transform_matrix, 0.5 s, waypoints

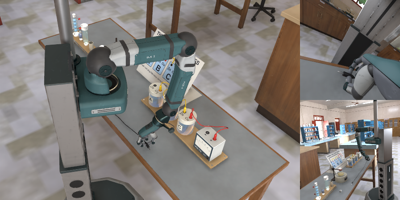R 253 5 28, -1 -15 -99, -100 6 0, 0, tips 18 35 106, 21 55 107, 7 44 63. Base. Camera -8 -966 1293, 19 70 -69, 97 -22 5
matrix: -0.055 -0.998 -0.007 0.253 -0.987 0.055 -0.152 0.005 0.152 -0.002 -0.988 0.028; gripper: 0.000; thumb: 0.018 0.035 0.106; index: 0.021 0.055 0.107; middle: 0.007 0.044 0.063
base: 0.000 0.000 0.000

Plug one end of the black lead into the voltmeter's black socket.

matrix: -0.410 -0.839 0.358 0.301 -0.903 0.320 -0.286 0.004 0.126 -0.441 -0.889 0.136; thumb: 0.022 0.047 0.100; index: 0.021 0.044 0.101; middle: 0.007 0.045 0.062
